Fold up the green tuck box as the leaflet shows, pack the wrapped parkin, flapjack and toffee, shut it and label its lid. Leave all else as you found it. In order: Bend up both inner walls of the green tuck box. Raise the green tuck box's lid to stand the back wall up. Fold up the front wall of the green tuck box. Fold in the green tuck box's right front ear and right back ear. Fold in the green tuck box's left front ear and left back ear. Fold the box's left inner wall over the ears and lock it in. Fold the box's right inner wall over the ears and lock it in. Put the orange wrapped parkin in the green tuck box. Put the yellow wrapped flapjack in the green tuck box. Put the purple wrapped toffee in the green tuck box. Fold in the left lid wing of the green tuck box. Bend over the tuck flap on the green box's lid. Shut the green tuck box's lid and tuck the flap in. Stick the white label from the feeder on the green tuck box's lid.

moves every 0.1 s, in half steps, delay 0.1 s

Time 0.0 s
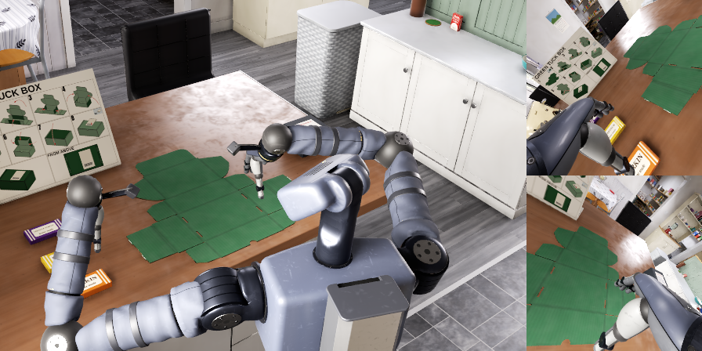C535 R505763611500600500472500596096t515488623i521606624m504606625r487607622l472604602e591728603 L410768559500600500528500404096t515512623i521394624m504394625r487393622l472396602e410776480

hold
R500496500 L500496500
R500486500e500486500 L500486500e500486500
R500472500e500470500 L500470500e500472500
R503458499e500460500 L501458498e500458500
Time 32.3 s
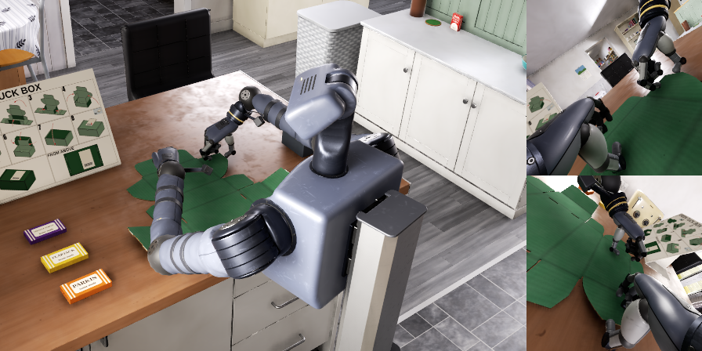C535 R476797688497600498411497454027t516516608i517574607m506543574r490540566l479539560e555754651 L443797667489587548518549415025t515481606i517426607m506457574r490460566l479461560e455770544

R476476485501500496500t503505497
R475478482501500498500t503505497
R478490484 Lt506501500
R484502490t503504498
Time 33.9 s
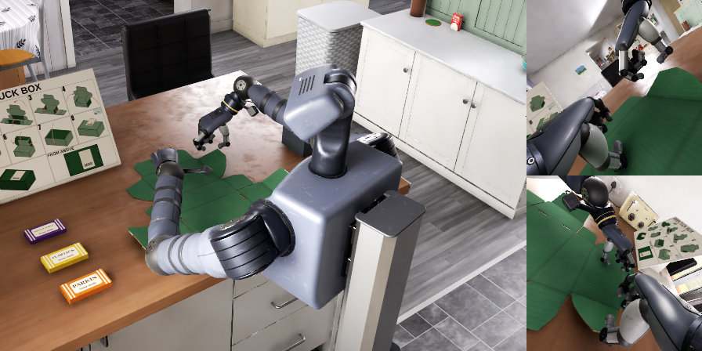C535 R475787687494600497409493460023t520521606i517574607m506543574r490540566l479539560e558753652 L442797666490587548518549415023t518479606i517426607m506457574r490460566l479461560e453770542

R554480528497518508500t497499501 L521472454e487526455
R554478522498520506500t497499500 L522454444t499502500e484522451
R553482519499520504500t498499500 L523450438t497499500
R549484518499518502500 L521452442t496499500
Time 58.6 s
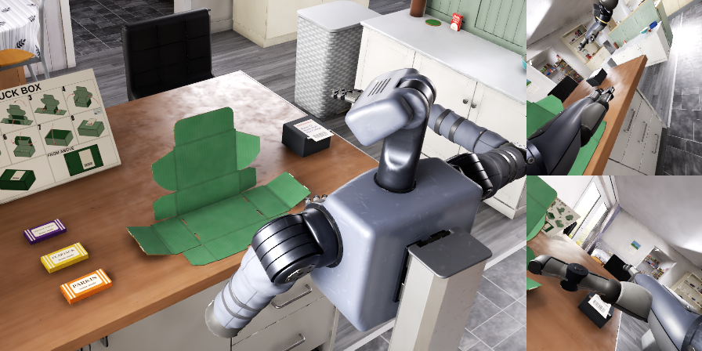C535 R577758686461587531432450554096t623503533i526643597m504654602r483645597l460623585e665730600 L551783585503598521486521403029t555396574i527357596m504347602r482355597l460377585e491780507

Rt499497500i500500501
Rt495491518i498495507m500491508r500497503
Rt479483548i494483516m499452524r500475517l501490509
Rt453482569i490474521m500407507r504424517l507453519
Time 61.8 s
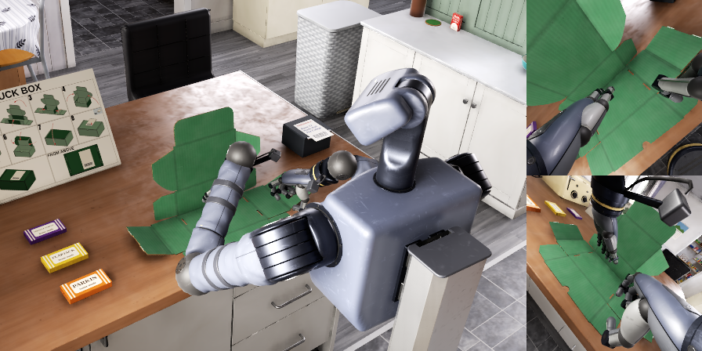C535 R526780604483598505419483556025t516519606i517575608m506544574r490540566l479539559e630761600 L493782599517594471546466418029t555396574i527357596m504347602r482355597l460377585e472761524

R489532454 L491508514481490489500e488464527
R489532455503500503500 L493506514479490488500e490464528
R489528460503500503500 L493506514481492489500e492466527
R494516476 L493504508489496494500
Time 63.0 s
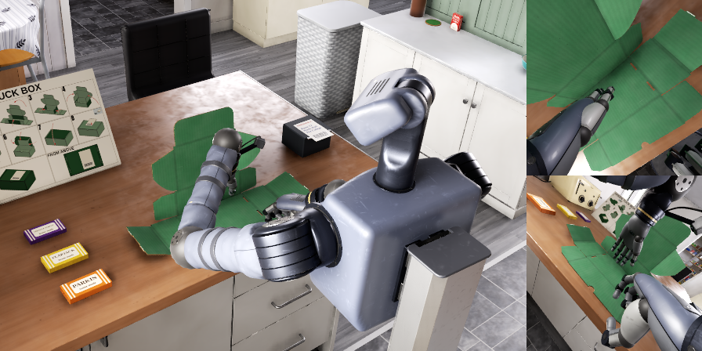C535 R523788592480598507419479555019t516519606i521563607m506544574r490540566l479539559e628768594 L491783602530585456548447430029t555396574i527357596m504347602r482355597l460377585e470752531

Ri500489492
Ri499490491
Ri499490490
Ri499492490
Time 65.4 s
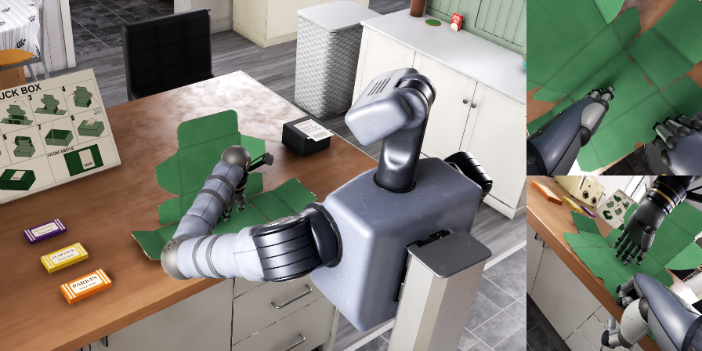C535 R521805589477597509420476555009t516519606i521542563m506544574r490540566l479539559e631773587 L498790592530584456548446430033t555396574i527357596m505340593r482355597l460377585e466755523

hold
Lm499517519
Lm499518519
R496500499500504500500 L508516484m499519520e500500500
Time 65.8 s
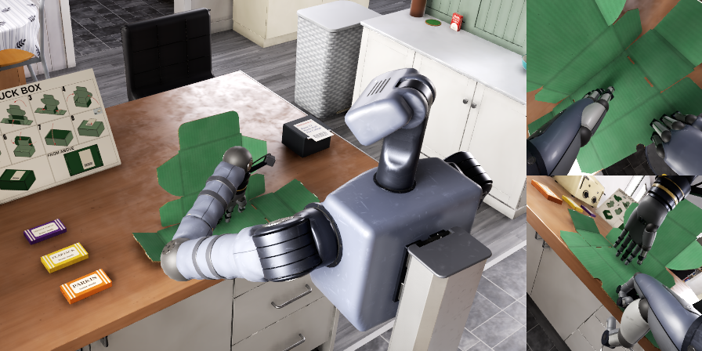C535 R521805589477597509420476555009t516519606i521542563m506544574r490540566l479539559e631773587 L498790592530585456548447430032t555396574i527357596m505341594r482355597l460377585e465755523

R494500498500506500500 L510516478m499520521e495498496
L509516480m500520521
R497502501500502500500 Lm500521521
R499502502 Lm500521521
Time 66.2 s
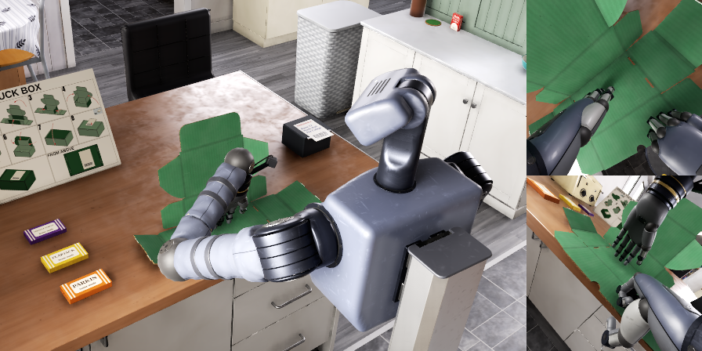C535 R520805589477597510422476557009t516519606i521542563m506544574r490540566l479539559e629774586 L499790590530585457548447430031t555396574i527357596m504343596r482355597l460377585e464754522

Lm499522521
R499500502 Lm500523522
R492500510 Lm500524522
R487498519 Lm500525523
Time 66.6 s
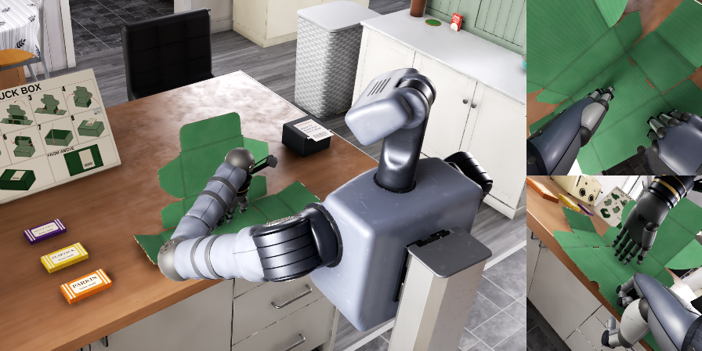C535 R520805589477597510422476557009t516519606i521542563m506544574r490540566l479539559e629774586 L499790591530585457548448430031t555396574i527357596m504344599r482355597l460377585e464754522

R486498520 Lm500526523
R488494517 Lm500526522
R491486512 Lm500526522
R495478507 Lm500526522
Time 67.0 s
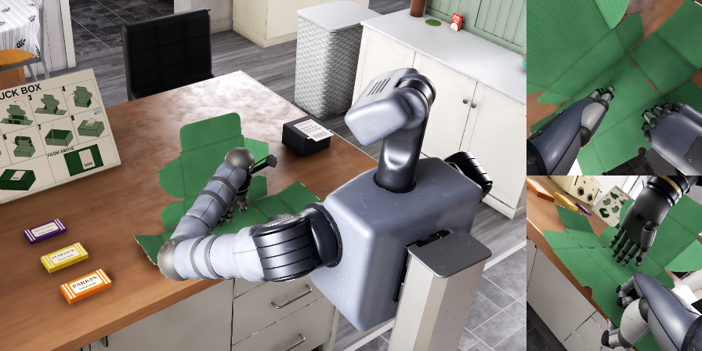C535 R517804593477597510422476557009t516519606i521542563m506544574r490540566l479539559e627773588 L499790591529586457548448429030t555396574i527357596m504346601r482355597l460377585e464754522

R496474505
R495470507 L505520487m500526521
R492464510497500501500
R490460516 Lm500525520
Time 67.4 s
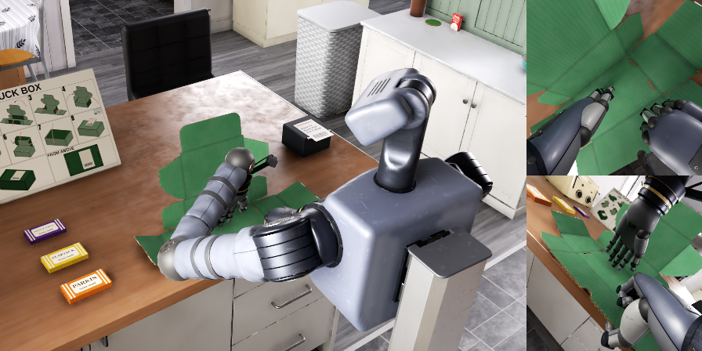C535 R517798594477597510422476557010t517518607i521542563m506544574r490540566l479539559e626772590 L499789591529586458548448429029t555396574i527357596m504347602r482355597l460377585e464754522

R486460520497500501500 Lm500525520
R484462526495500502500e486482527
R483468530492500504500e488480527 Lm500525519
R479472533492500505500
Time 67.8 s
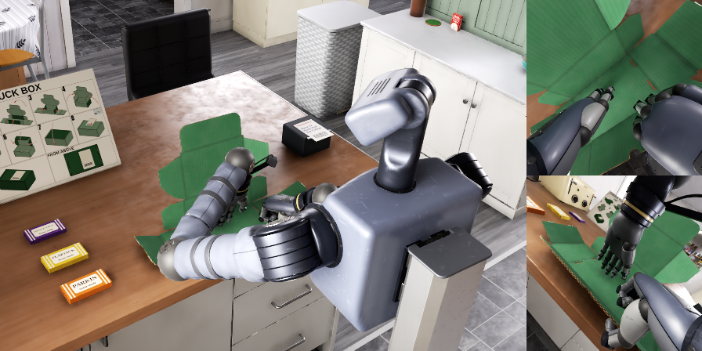C535 R514790598475597506422476558010t517518607i521542563m506544574r490540566l479539559e623769594 L499790591529586458548448429029t555396574i527357596m504347603r482355597l460377585e464754522

R479476535492500505500
R478482537492500505500 Lm500523518
R475486540491500507500 Lm500523517
R474492542491500507500 Lm500522517
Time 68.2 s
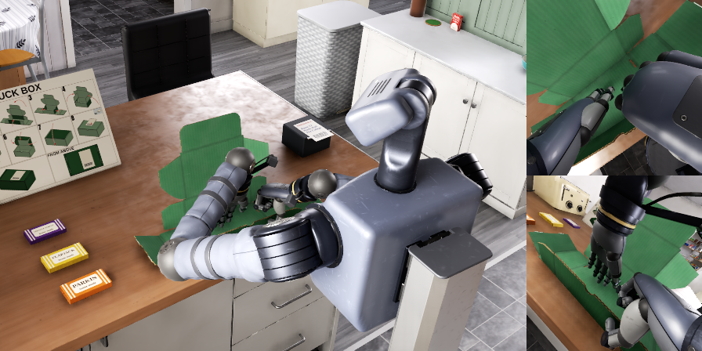C535 R509786605470596500423476560010t517517607i521542563m506544574r490540566l479539559e621766597 L499789591529586458548449429028t555396574i527357596m504350605r482355597l460377585e464754522

R476500542491500507500
R476506542492500505500
R476512542492500504500 Lm500520515
R477518540496500505500 Lm501519515
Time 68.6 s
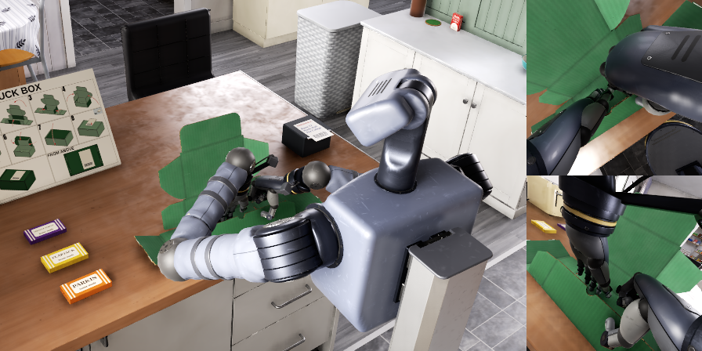C535 R505787612466594495424476561010t517518607i521542563m506544574r490540566l479539559e618765599 L499789591529586458549449429027t555396574i527357596m504351606r482355597l460377585e464754522

R477524539 Lm501518514
R479528535501502503500 Lm500517514
R480534531 Lt502501501m500516513
R483540528 Lm501515513
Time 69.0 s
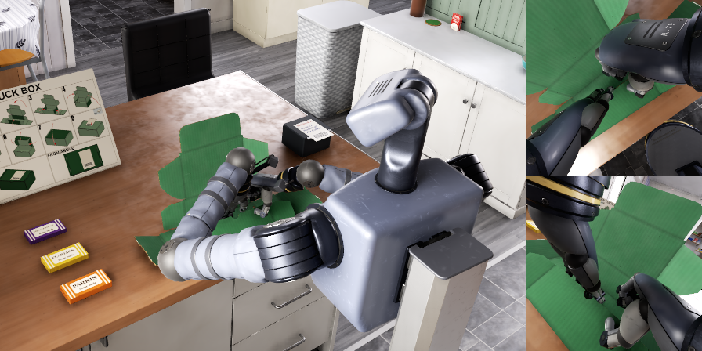C535 R501790618464593495425474561010t519518607i521542563m506544574r490540566l479539559e615765599 L500789590529586458549448430028t555396573i527357596m503349605r482355597l460377584e464754522

R485540522 Lt500500501m501515513
Lm502514513
Lm503514513l500503504
Lm503514512
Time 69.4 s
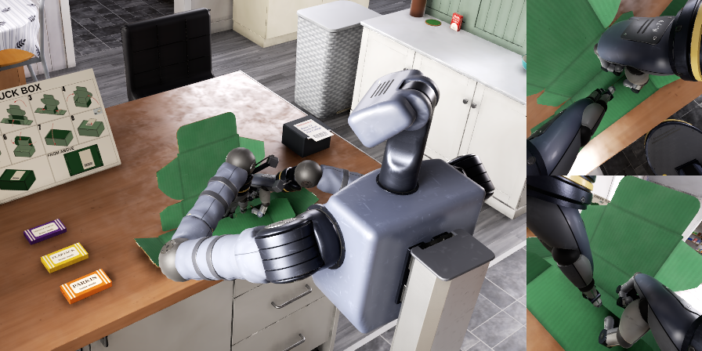C535 R500791619464593495425474561009t520518606i521542563m506544574r490540566l479539559e615765599 L500789590529585457548448430028t556396574i527357596m503349604r482355597l460375582e464754522

Lt501500500m503514512l501504505
Lm504514512l501505506
Lm504513511
Lt498499500m504512511
Lt499500500l500505506
Lm504511510
Ll500506506
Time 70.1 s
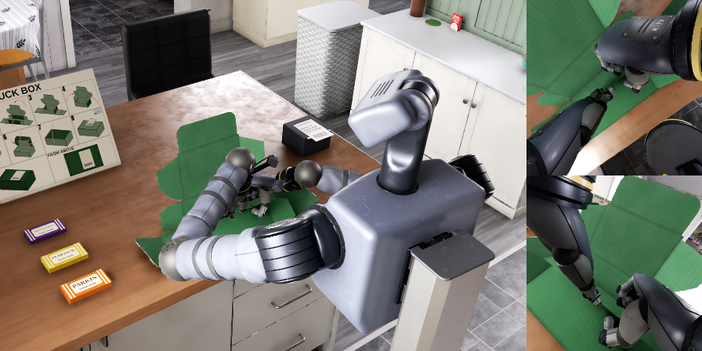C535 R500791619464593494425475561009t520518606i521542563m506544574r490540566l479539559e615765599 L499789590529585457548448430028t555396574i527357596m503349604r482355597l460375583e464754523

Lm505510510
Lm505510509l500507507
Lm505509509l500506507
R492528510
R501510498 Lm505508508
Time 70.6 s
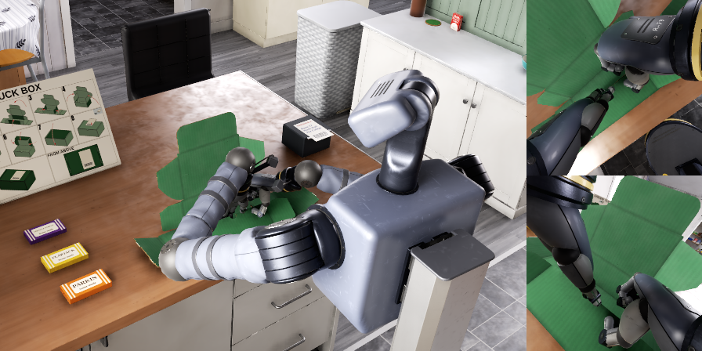C535 R500791619464593495425475561009t520518606i521542563m506544574r490540566l479539559e615765599 L499789590529585456548448430029t556396574i527357596m504349604r482355597l460375583e464754523

R509492482499500497500e516498502 Ll500508508
R519480466501500496500 Lm505508507l500507507
R529476455504500495500 Lt499499500m505508507l500505505
R533482450505498491500 Lt499499500m505507506l500505504
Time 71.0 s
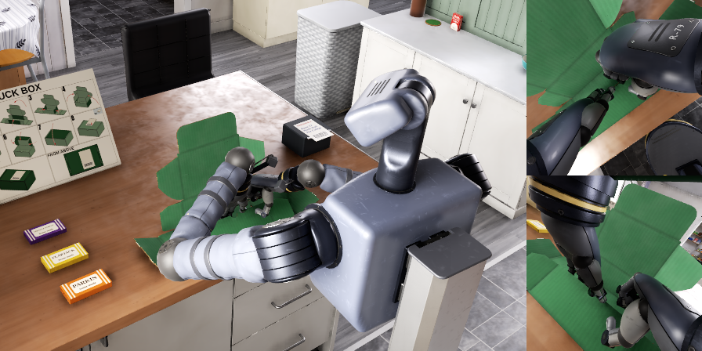C535 R504787612467594496424476561008t516519606i521542563m506544574r490540566l479539559e618765599 L499789590529586457549448430028t556397574i527357596m504350605r482355597l460380588e464754522

R530492452506498489500 Lm505505505l500504504
R528496457503500486500 Lm505504504
R528492465500502483500 Ll500503503
R525468484492506486500 Lm505504503l500503503
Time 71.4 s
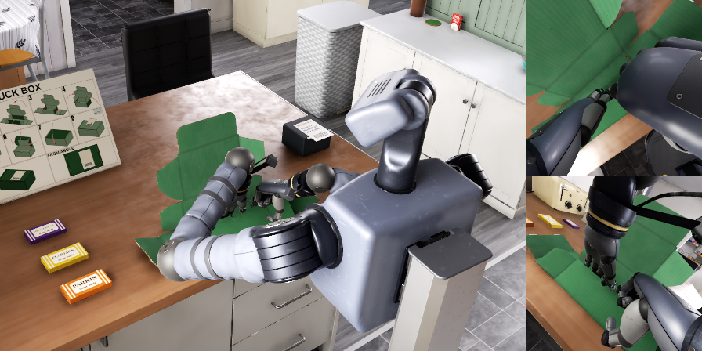C535 R512785603476597499423481560009t516519606i521542563m506544574r490540566l479539559e620765598 L499789590529585457549448430028t556396574i527357596m504349605r482355597l460380587e464754522

R525444501486512493500 Lt501500500m505503503l500502503
R529440519482512496500 L503524497m505503502
R531450532484510496500e514470524 L502524501t499500500m505503503l500501502
R532468548487506500500e529470521 L498524506m504502502l500502502
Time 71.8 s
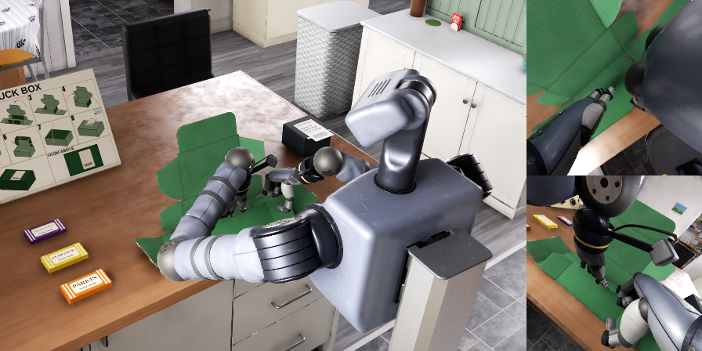C535 R518773604479597490427491568009t516519606i521542563m506544574r490540566l479539559e620761603 L499789590529585457549448430028t556396574i527357596m505350605r482355597l460378586e464754523

R532484558489502502500 L494522511m504501501
R532496565489502502500 L493524514m504499500
R529496566490502503500 L489524517m504498498l500499499
R529496566490502503500 L487524519m505497497l500498497
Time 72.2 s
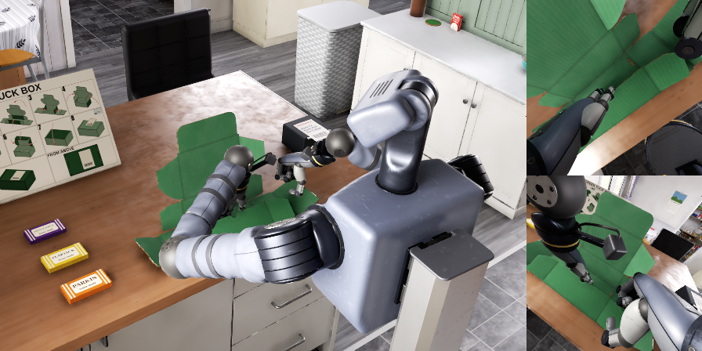C535 R526769615477596484429495570009t516519606i521542563m506544574r490540566l479539559e629756605 L498789592530585457549448430027t557397574i527357596m504352608r482355597l460380588e464753524

R529496566490502503500 L488524517t498499500m505498498l500498497
R529496566490500503500 L486524516m504497497
R530494564490500503500 L486522516m504496496l500499499
R526494558490502503500 L488518515t496498500m503493493
